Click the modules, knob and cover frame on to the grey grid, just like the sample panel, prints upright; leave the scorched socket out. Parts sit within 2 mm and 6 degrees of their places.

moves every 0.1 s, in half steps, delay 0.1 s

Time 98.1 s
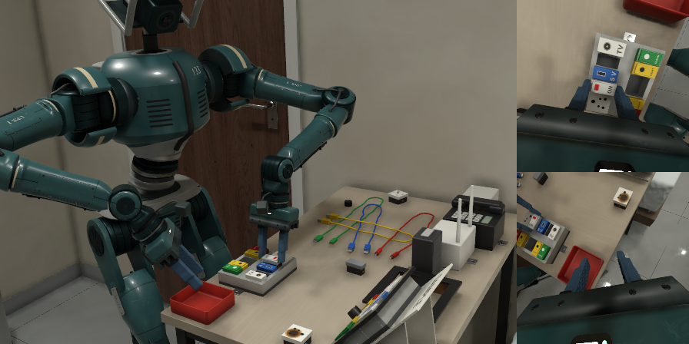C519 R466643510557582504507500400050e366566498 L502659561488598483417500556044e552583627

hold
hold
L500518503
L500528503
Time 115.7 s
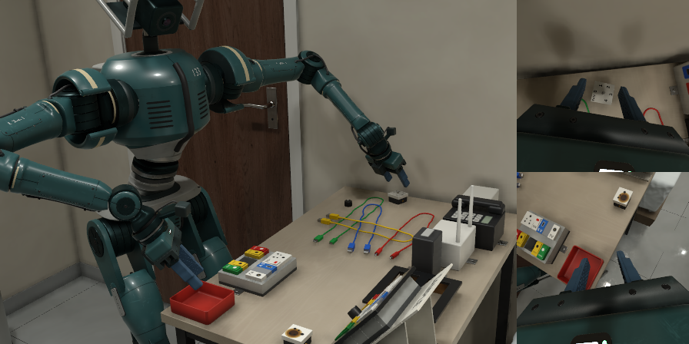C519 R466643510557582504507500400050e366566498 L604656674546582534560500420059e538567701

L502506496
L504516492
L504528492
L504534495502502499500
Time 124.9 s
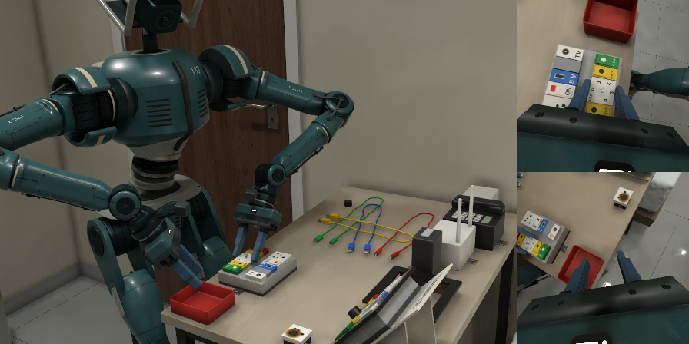C519 R466643510557582504507500400050e367566498 L486661567466579449418501557044e553590645

hold
hold
hold
hold
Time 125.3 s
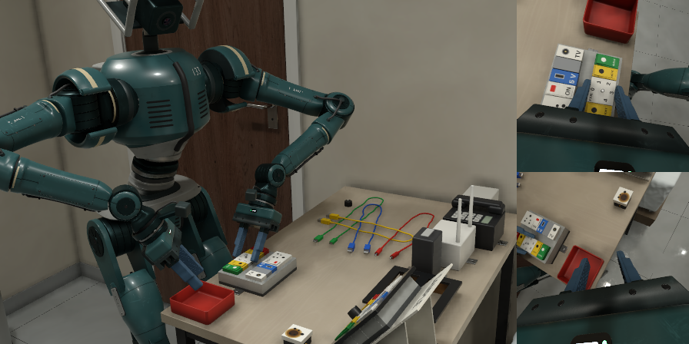C519 R466643510557582504507500400050e366566498 L486661567466579449418501557044e553590646

hold
L500500500503500498500
L501498502508498497500
L501498502508498497500
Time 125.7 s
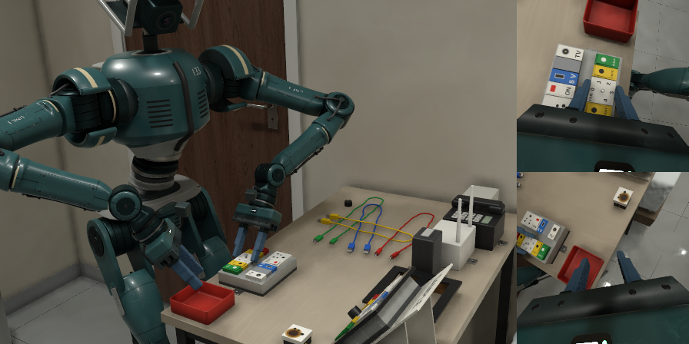C519 R466643510557582504507500400050e366566498 L486661567467580451418501557044e553590645

hold
hold
L501498502502500499510
hold
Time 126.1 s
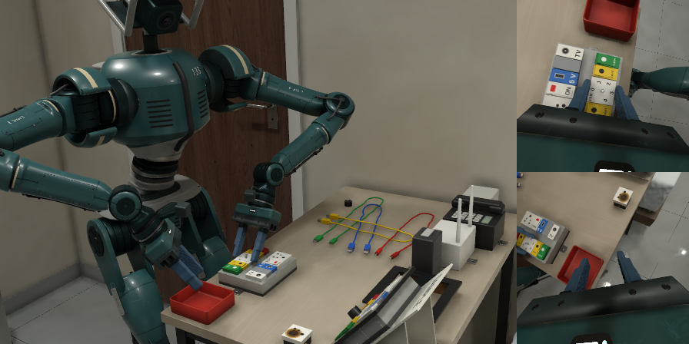C519 R466643510557582504507500400050e367566498 L486661567468581452417501556049e553590644

hold
hold
hold
hold
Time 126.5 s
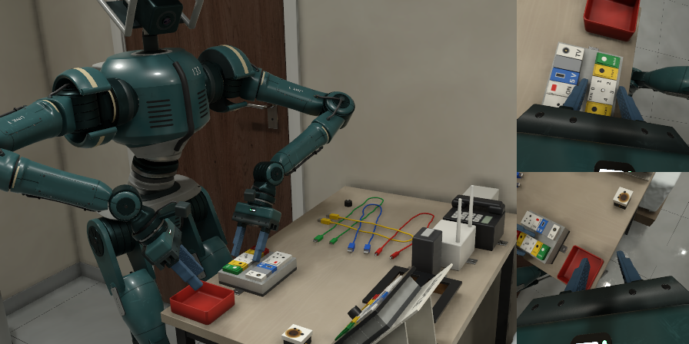C519 R466643510557582504507500400050e367566498 L486660567468582452417501556054e553590644

L499488498
L500472500
L507458502500496500500e509474508
L519456509500492500490e510466517
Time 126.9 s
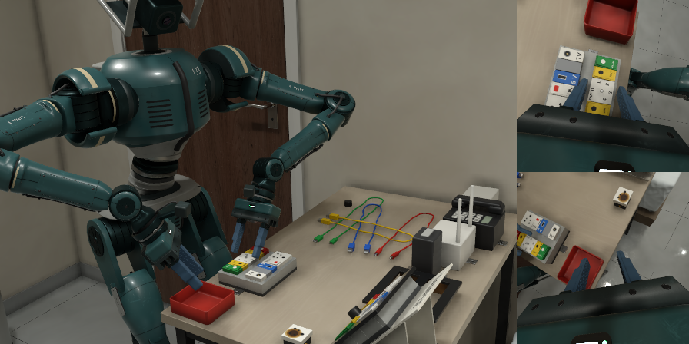C519 R466643510557582504507500400050e367566498 L486655568468582452417501556054e554587644

L544468520501484502500
L570486531501476502484
L590498541500468500500
L598500545502464499500
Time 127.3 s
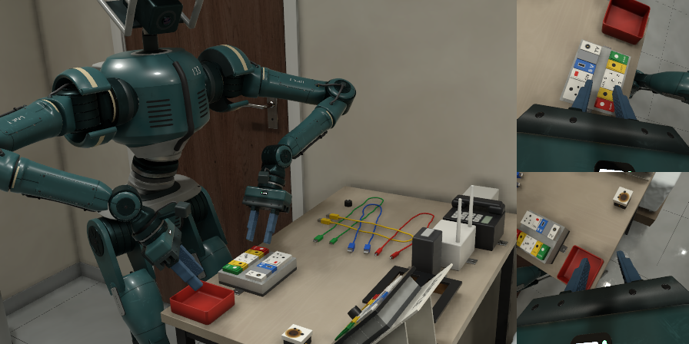C519 R466643510557582504508500400050e367566498 L499651573476582448409500542038e555581658

L604502547502464499500
L604500547502464499500e482468587
L604500547502462499500e480468577
L603500546503462500500e477474567
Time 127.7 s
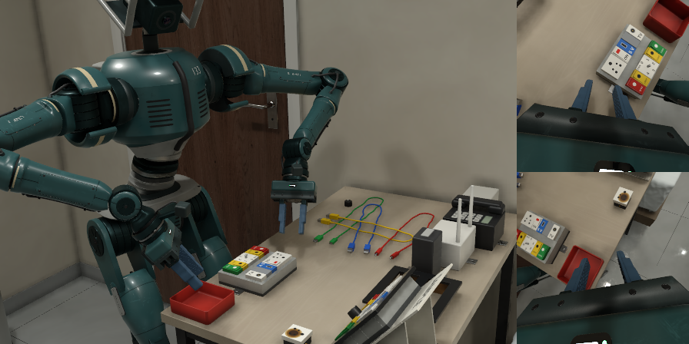C519 R466643510557582504507500400050e367566498 L521651583491582444401500516038e551575677

L604502547503462500500e476474562
L603500549502462499500
L595502554502462499500
L585500562503464500500
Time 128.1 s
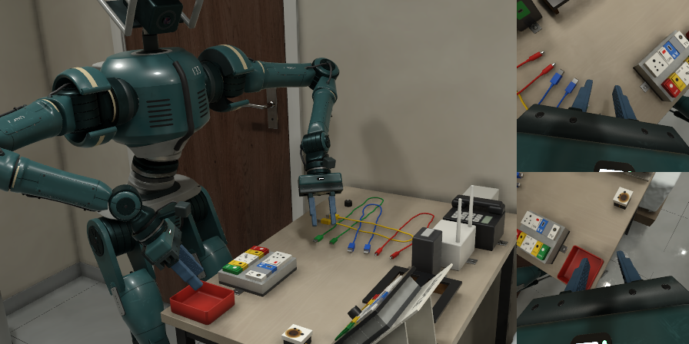C519 R466643510557582504507500400050e367566498 L542651593506583445401500489038e546571689

L571500572503464500500
L558500582502462499500
L542500594502462499500
L529500603503462500500
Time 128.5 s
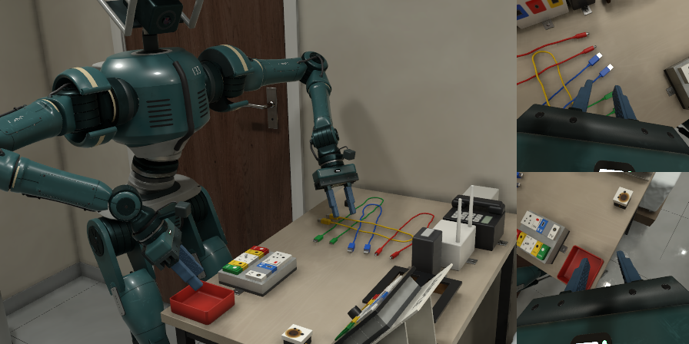C519 R466643510557582504507500400050e367566498 L555651609520584450407500463038e538566701

L521500609501464502500
L516500613501464502500e429472559
L516500613501462502500
L515500611503462500500
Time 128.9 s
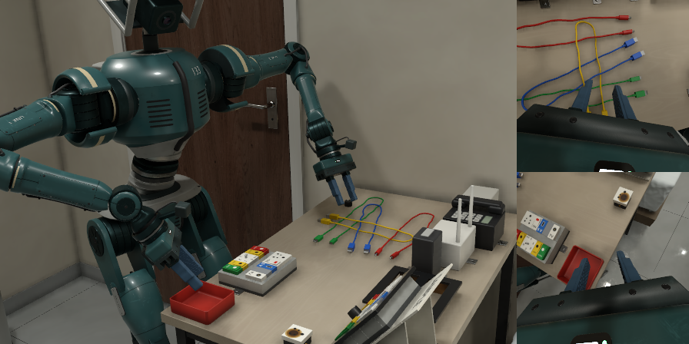C519 R466643510557582504507500400050e367566498 L559651632532585457420500440038e523560713

L516500613503464500500
L516502613501464502500
L516504613501462502500
L515508608501464502500
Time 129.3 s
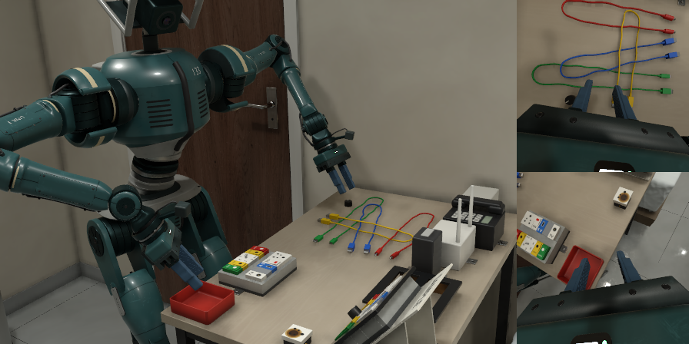C519 R466643510557582504507500400050e367566498 L562652656541585468439500421038e510555721

L512516588503472500500
L509526563503480500500
L505524534500488500500
L502518513
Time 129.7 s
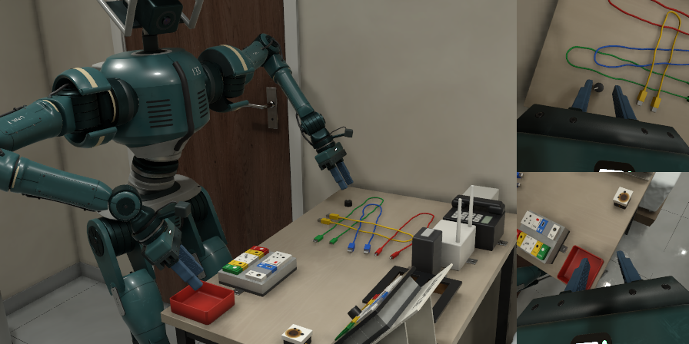C519 R466643510557582504507500400050e367566498 L564656670545586475452500412038e504556723

hold
hold
hold
hold
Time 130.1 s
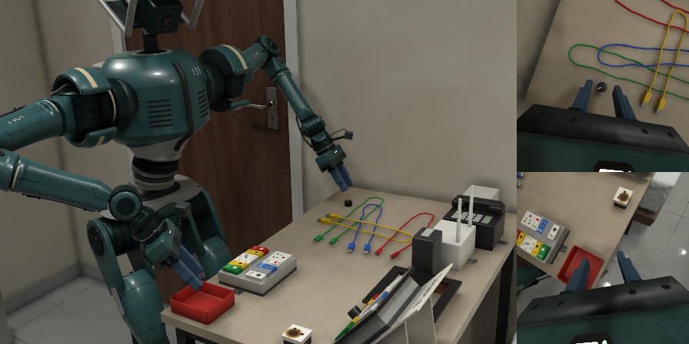C519 R466643510557582504507500400050e367566498 L565657670545586475453500412038e504557723

hold
L503510498500502500500
L505522494
L507538492500504500500
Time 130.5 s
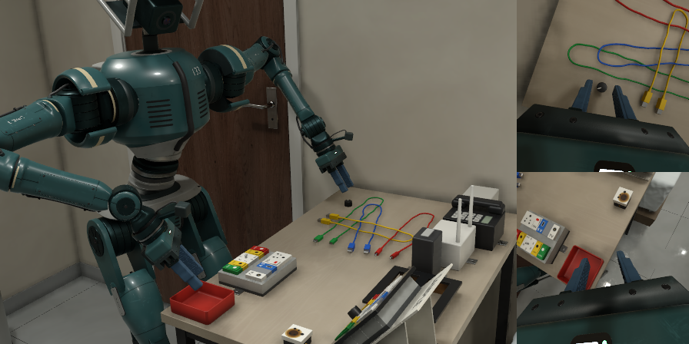C519 R466643510557582504507500400050e367566498 L565659669545586475452500412038e505558722

L505548494
L502544496
L499530498
L498516501
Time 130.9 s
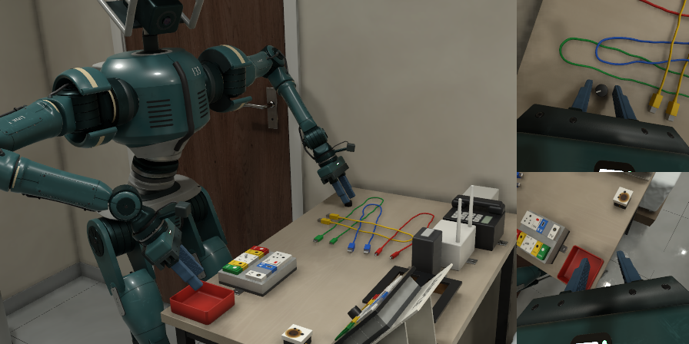C519 R466643510557582504507500400050e367566498 L566667668545586474451500413038e508565722

hold
L500500500
L500498500500500500463
L500500500
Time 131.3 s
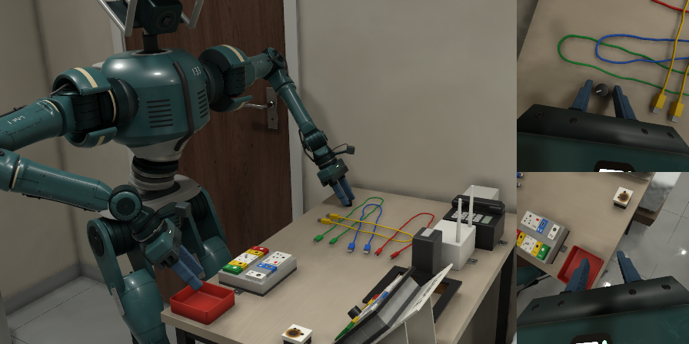C519 R466643510557582504507500400050e367566498 L566668668545586474451500413031e508566722

hold
hold
hold
hold
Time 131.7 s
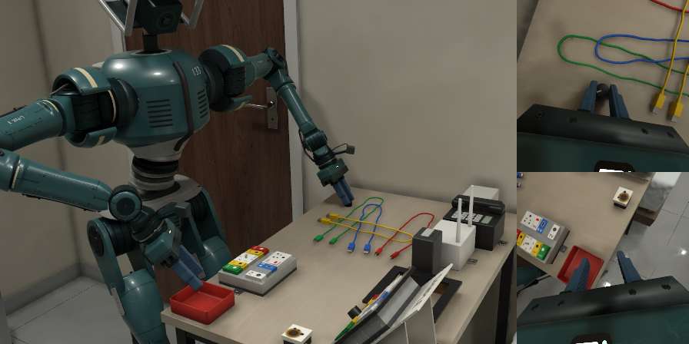C519 R466643510557582504507500400050e367566498 L566668668545586474451500413022e508566722

L500486500
L500466500
L500440497
L498426491500504500500
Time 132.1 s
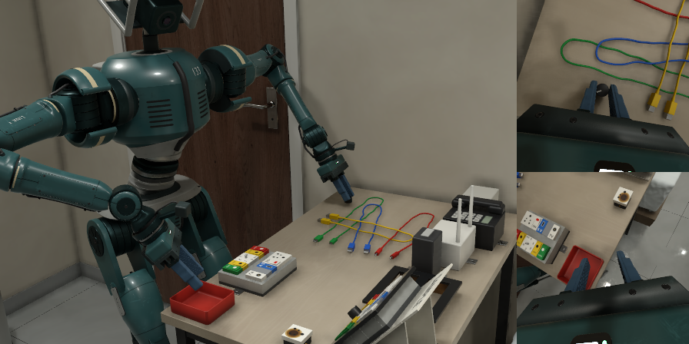C519 R466643510557582504507500400050e367566498 L566661668545586474451500413022e507560722

L493438473500514500500
L486460453500522500500
L479482434500532500500
L473494423500538500500
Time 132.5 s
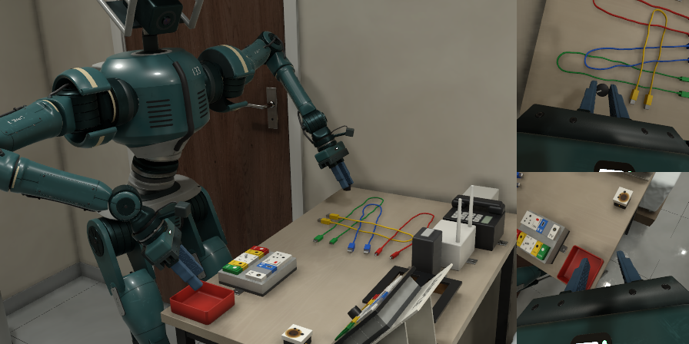C519 R466643510557582504507500400050e367566498 L563652660541586469438500421022e509553721

L471500417498540501500
L473500416498540501500
L474502417500540500500
L472502419500540500500
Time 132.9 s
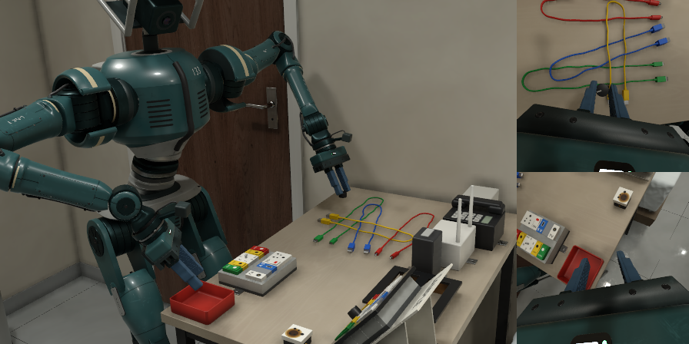C519 R466643510557582504507500400050e367566498 L557652643530586458419500442022e518554716

L471500417498540501500
L472500419498540501500
L472500419500540500500
L472500419500540500500
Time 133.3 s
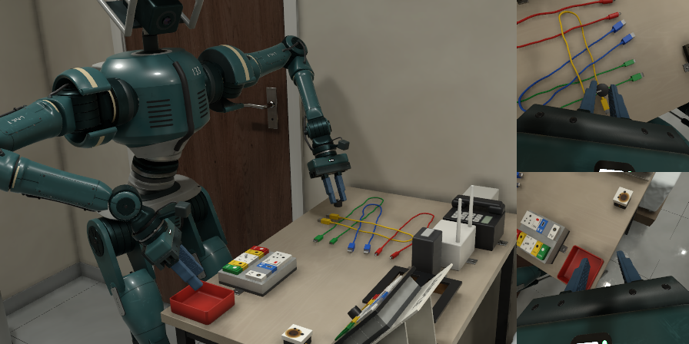C519 R466643510557582504507500400050e367566498 L551652626516586451405500468022e528558710

L471500420500538500500
L469500421498538501500
L463500426498540501500
L456500430500540500500
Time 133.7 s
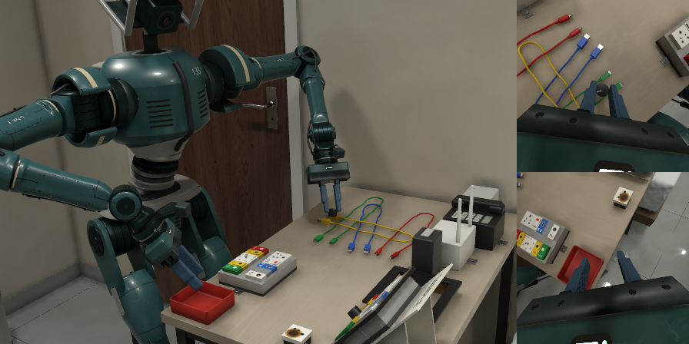C519 R466643510557582504507500400050e367566498 L544652610502586448400499496022e537566702

L450500435499540498500
L442500441500540500500
L436500447500540500500
L432500451500540500500
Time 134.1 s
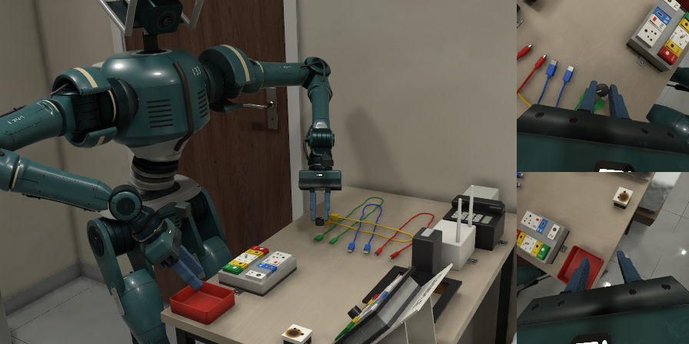C519 R466643510557582504507500400050e367566498 L532652597487586450403500524022e544574693

L428500453500540500500
L426498453500540500500e528530440
L427498452500540500500
L427500452500540500500
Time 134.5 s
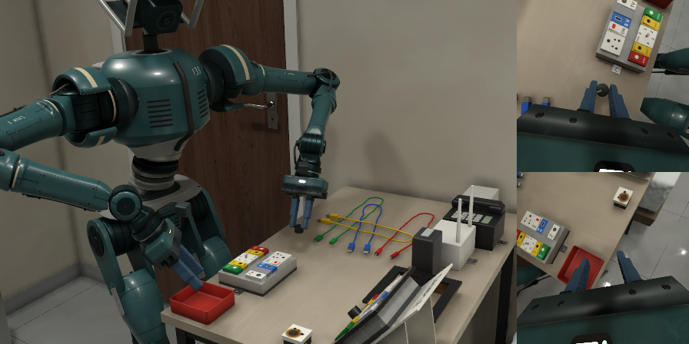C519 R466643510557582504507500400050e367566498 L517652588474586456414500551022e549580680

L428502453501540502500
L428500453501540502500
L428500453500540500500
L428500453500538500500
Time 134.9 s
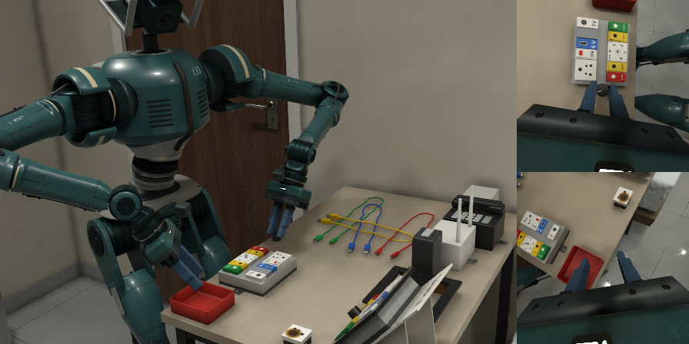C519 R466643510557582504507500400050e367566498 L501652578462586466432500574022e552588663

L428500453500538500500e503522403
L432500455500536500500
L447502465498528501500
L465506479498520501500
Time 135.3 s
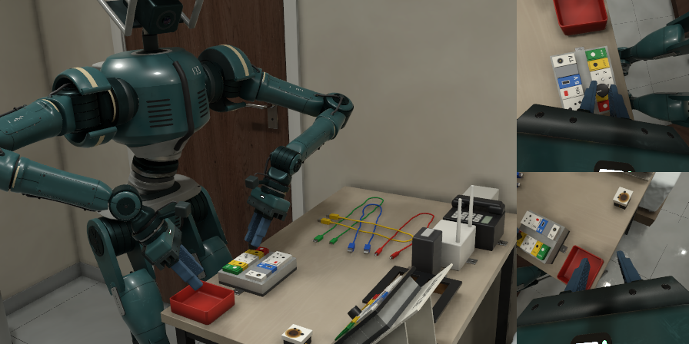C519 R466643510557582504507500400050e367566498 L488652569455586476453500588022e552592645

L483506490500510500500
L495506496
hold
L500502500
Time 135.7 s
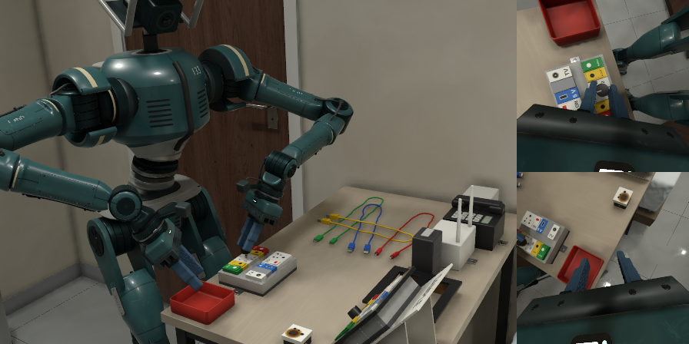C519 R466643510557582504507500400050e367566498 L486653568454586478457500590022e551593642

hold
hold
hold
hold
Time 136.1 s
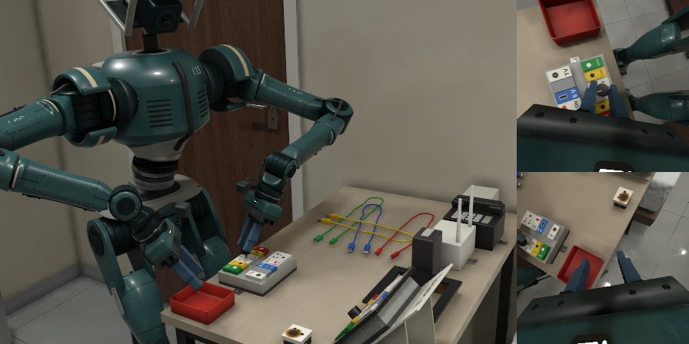C519 R466643510557582504507500400050e367566498 L485653568454586478457500590022e551593642

hold
L500502500500502500500
L500504503
L500510503500502500500
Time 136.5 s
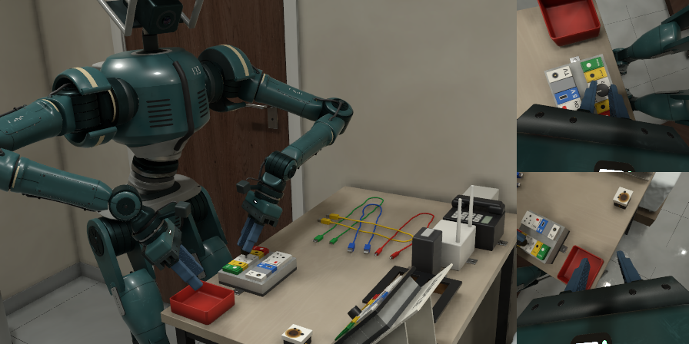C519 R466643510557582504507500400050e367566498 L485654568453586478457500590022e551593642

L501514502
L500516500
L500514500
L500510500
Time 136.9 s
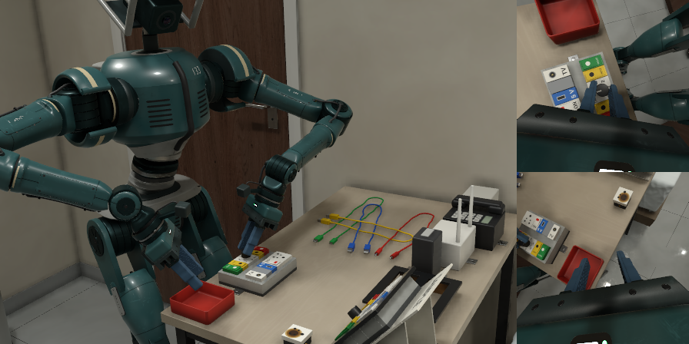C519 R466643510557582504507500400050e367566498 L486657568453586478458500591022e551595642

L500504500
hold
hold
L501510502
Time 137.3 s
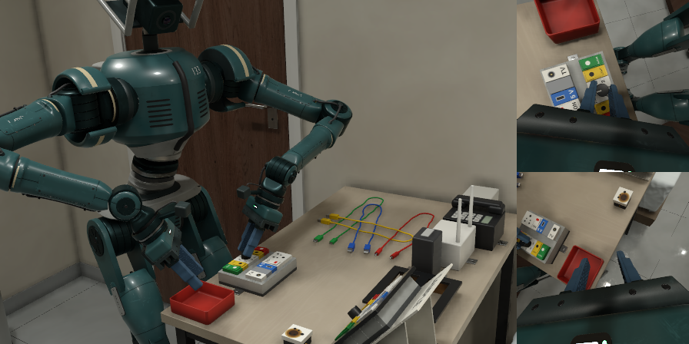C519 R466643510557582504507500400050e367566498 L485657568453586478458500591022e550595642

L501518502
L504530502
L505542504
L505542504
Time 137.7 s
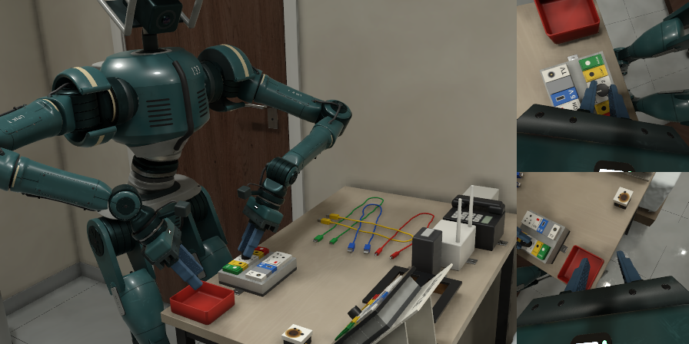C519 R466643510558582504508500400050e367566498 L486657568452585477458501591022e550595643

hold
hold
hold
L502532503
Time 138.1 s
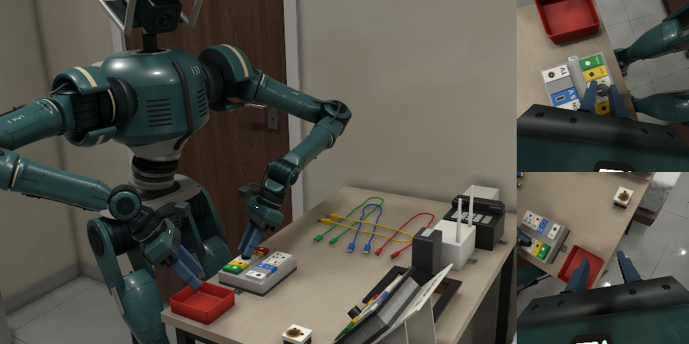C519 R466643510557582504507500400050e367566498 L486657568451584477458501591022e550595643

L501520502
L501514502
L501508502
hold
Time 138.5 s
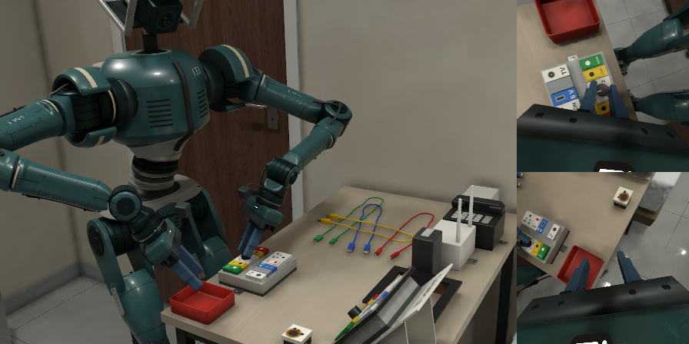C519 R466643510557582504507500400050e367566498 L486657568453585478458500591022e550595642

hold
L500502500
L500498500
L500496500
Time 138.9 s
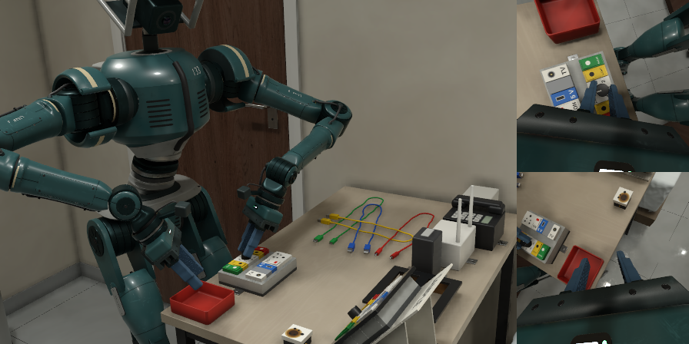C519 R466643510557582504507500400050e367566498 L486657568453586478458500591022e550595642

hold
hold
L500496500500500500510
L500496500500500500507
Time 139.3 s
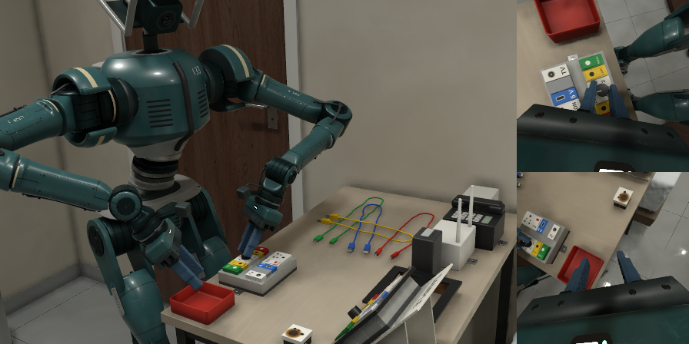C519 R466643510557582504507500400050e367566498 L485657568454586478458500591028e550595642

hold
hold
hold
hold
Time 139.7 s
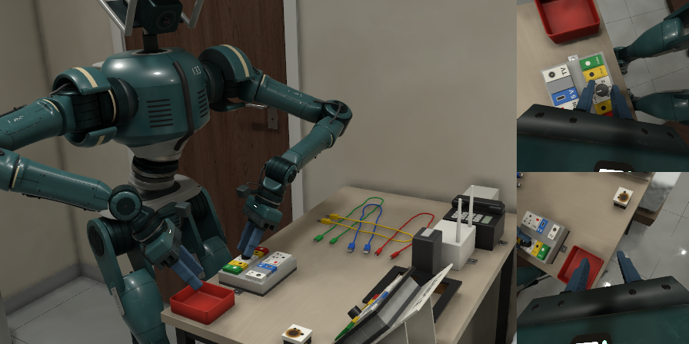C519 R466643510557582504507500400050e367566498 L486656568454586478458500591029e550595642

L500488500
L500474500
L508460497
L516456491501496502503
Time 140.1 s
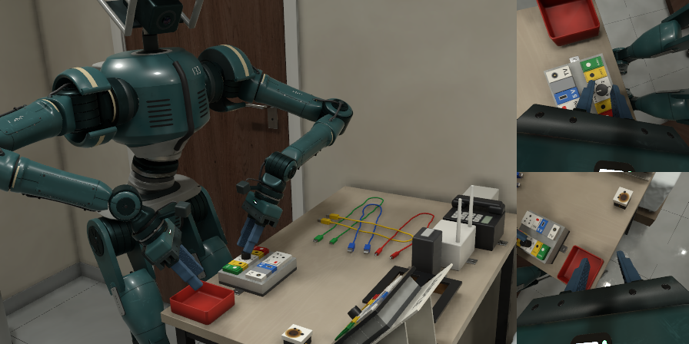C519 R466643510557582504507500400050e367566498 L486652568454586478458500591029e551593642

L538468477500492503500
L561486465498488504505e508482507
L582498457498484504500
L592500450498480504500
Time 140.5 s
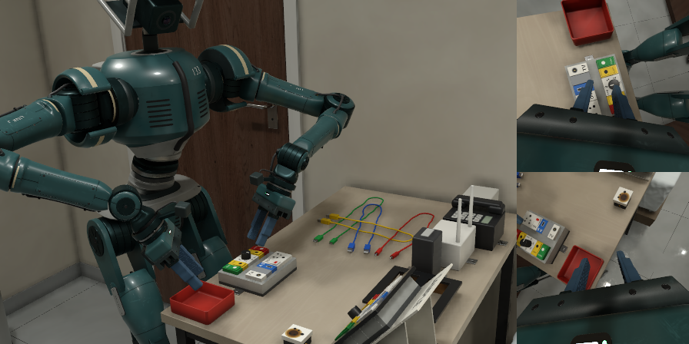C519 R466643510557582504507500400050e367566498 L497647561454585474451500587035e553589643

L597502446498478504500
L597502446497480502500
L597502446497480502500
L594500446497480502500
